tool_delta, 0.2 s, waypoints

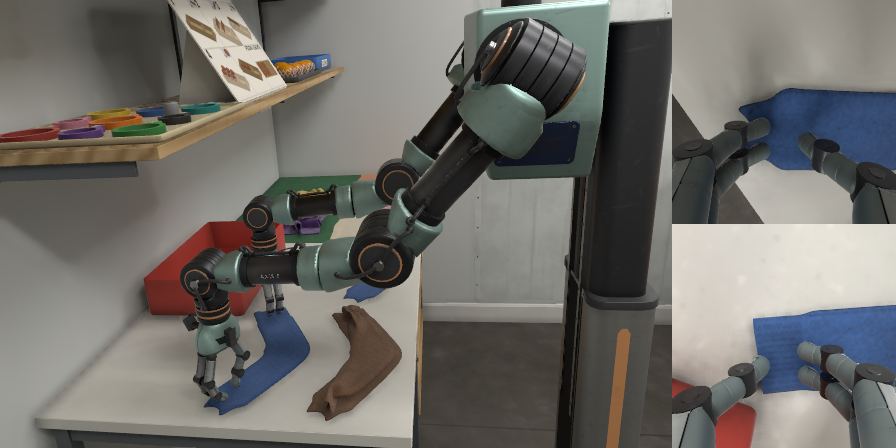R -199 600 1182, 0 100 0, 33 0 -94, 24, tips 0 -21 145, 12 20 147, -12 20 147. L -249 600 867, 0 100 3, 61 -3 80, 23, tips 0 21 145, 12 -20 147, -12 -19 147. Base. Camera 630, -2 32 95, 100 7 0

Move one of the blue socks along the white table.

R500500512500501501499t500500501i500500500m500501500 L500500512500500501501t500500500i500500500m500500500 B500500500
